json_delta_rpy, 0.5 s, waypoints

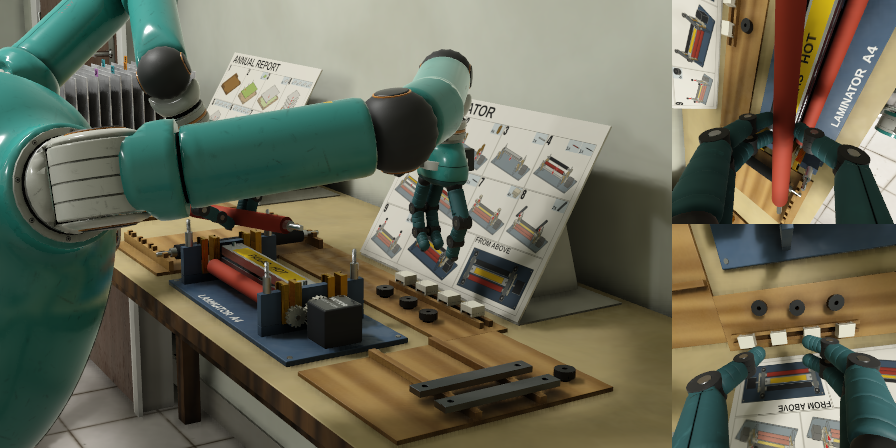R 605 -138 902, 0 0 -100, 8 100 0, 40, tips 0 -29 146, 12 28 147, -12 28 147. L 387 70 928, 44 1 -90, -88 -21 -44, 18, tips 0 18 145, 12 -18 146, -12 -18 146. Base. Camera -274 -1378 1308, 48 84 -24, 87 -50 0

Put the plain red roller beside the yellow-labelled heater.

{"right": {"position": {"x": 9.1, "y": -8.1, "z": -26.2}, "rotation": {"roll": -0.1, "pitch": -0.5, "yaw": 4.8}, "thumb": {"thumb_x": 0.0, "thumb_y": 0.4, "thumb_z": 0.0}, "index": {"index_x": 0.0, "index_y": -0.6, "index_z": -0.1}, "middle": {"middle_x": 0.0, "middle_y": -0.1, "middle_z": 0.0}}, "left": {"position": {"x": -16.6, "y": -53.9, "z": -26.5}, "rotation": {"roll": 6.0, "pitch": -3.1, "yaw": -10.9}, "grip": 0.03, "thumb": {"thumb_x": 0.0, "thumb_y": -14.5, "thumb_z": -5.8}, "index": {"index_x": 0.0, "index_y": 11.6, "index_z": -4.0}, "middle": {"middle_x": 0.0, "middle_y": 12.0, "middle_z": -4.2}}, "base": {"forward": 0.1, "left": 0.2, "turn_left": 0.0}}
